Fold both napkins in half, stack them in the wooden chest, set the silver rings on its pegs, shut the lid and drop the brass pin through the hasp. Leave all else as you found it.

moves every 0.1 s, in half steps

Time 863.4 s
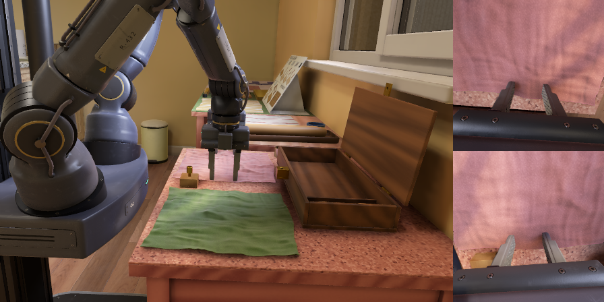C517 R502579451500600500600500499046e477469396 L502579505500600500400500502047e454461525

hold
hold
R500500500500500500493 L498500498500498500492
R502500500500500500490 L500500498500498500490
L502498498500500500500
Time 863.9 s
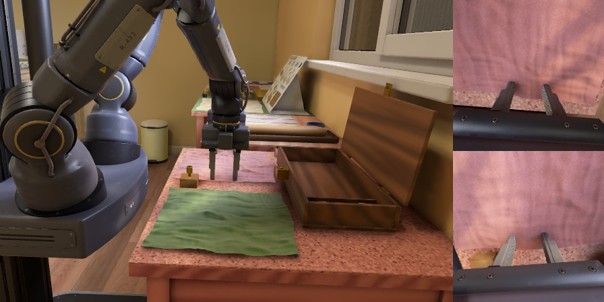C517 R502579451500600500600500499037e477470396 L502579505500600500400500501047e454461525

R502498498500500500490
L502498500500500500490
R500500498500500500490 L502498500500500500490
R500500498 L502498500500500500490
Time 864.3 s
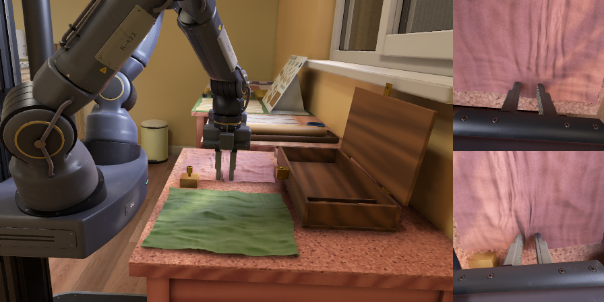C517 R502579451500600500600500499018e478470396 L503579505500600500400500501027e455461525

R502498498500500500491 L500498498500500500490
R502500500 L500500498500500500490
L500500498500500500492
R500500500
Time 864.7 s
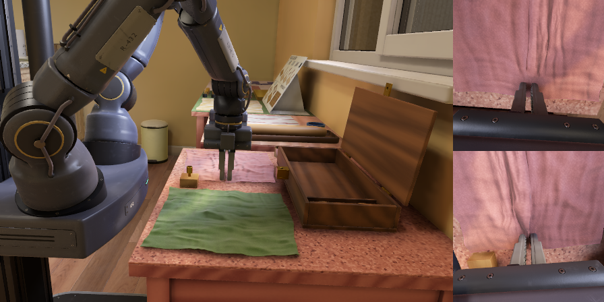C517 R503579451500600500600500499007e478470396 L503579504500600500400500501008e455462525

R500500500500500498495 L500500500500500500495
hold
hold
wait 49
L494492500500500500540
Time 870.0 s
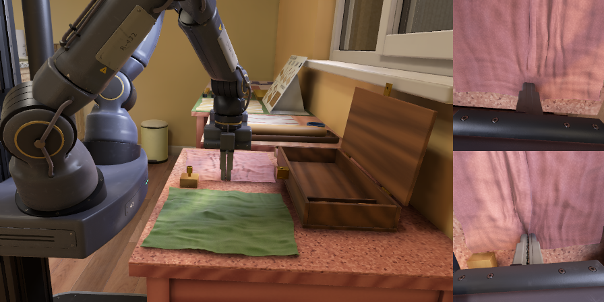C517 R503579451500600500600500499002e478470396 L504579505500600500400500501000e455462525

L490486500500500500540
L490490498500500498540
L496496498500500498540
L498502498500500500540
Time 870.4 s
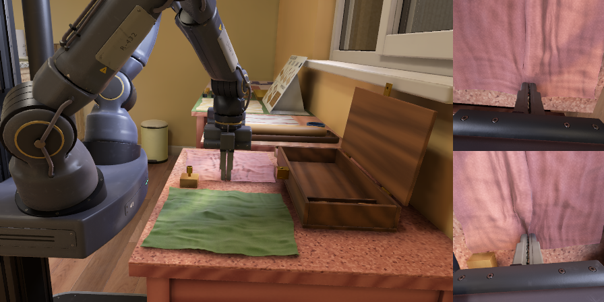C517 R503579451500600500600500499002e478470396 L502577505500600500400500501009e453461525

L500506500500500500540
L500508500502500500535
L498508500
L498504498500500500500
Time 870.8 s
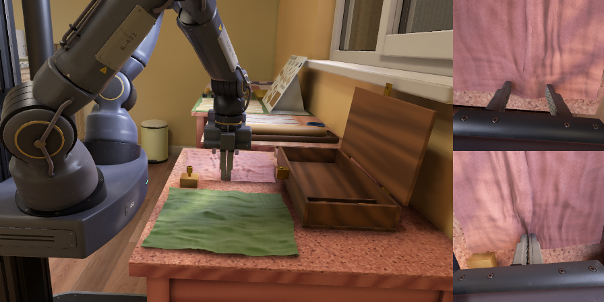C517 R503579451500600500600500499002e478470396 L502579505500600500400500501058e454461525

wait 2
L498500498500500500490
L500500498500500500490
L500498498500500500490
L502498498
hold
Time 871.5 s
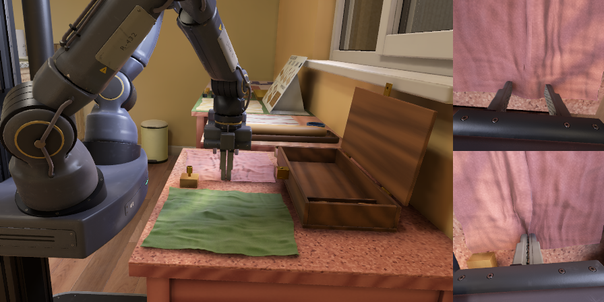C517 R503579451500600500600500499002e478470396 L503579504500600500400500501049e455461525

L502498500500500500490
L502498500500500500490
L502500500500500500490
hold
